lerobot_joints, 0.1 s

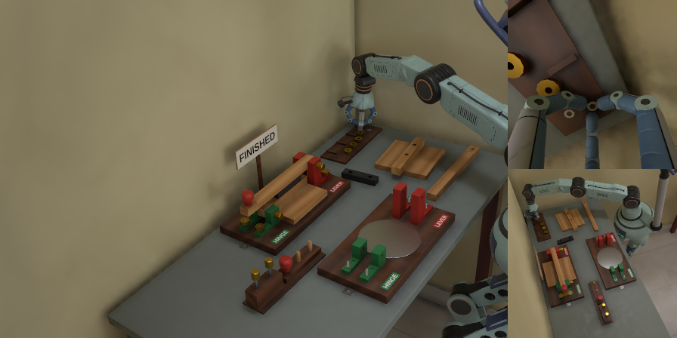R joints 38 63 32 9 72 35, 549 -438 15, 9 -2 -100, 26 -96 4, 18, tips 0 -18 133, 14 8 133, -15 8 132. Torso joints 181. Base. Camera 45 1612 1150, 36 -77 -52, -92 -37 -9
{"j1.pos": 38.4, "j2.pos": 62.7, "j3.pos": 32.4, "j4.pos": 9.5, "j5.pos": 71.7, "j6.pos": 34.6, "grip.pos": 13, "thumb_x.pos": 0.0, "thumb_y.pos": -17.6, "thumb_z.pos": 133.2, "index_x.pos": 14.5, "index_y.pos": 8.1, "index_z.pos": 132.5, "middle_x.pos": -14.8, "middle_y.pos": 8.3, "middle_z.pos": 132.4, "t1.pos": 181.0, "forward.pos": 0.0, "left.pos": 0.0, "turn_left.pos": 0.0}

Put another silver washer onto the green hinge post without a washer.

{"j1.pos": 38.3, "j2.pos": 62.9, "j3.pos": 32.4, "j4.pos": 9.5, "j5.pos": 71.5, "j6.pos": 34.6, "grip.pos": 13, "thumb_x.pos": 0.0, "thumb_y.pos": -17.4, "thumb_z.pos": 133.3, "index_x.pos": 13.6, "index_y.pos": 7.5, "index_z.pos": 132.5, "middle_x.pos": -14.2, "middle_y.pos": 7.8, "middle_z.pos": 132.3, "t1.pos": 181.0, "forward.pos": 0.0, "left.pos": 0.0, "turn_left.pos": 0.0}
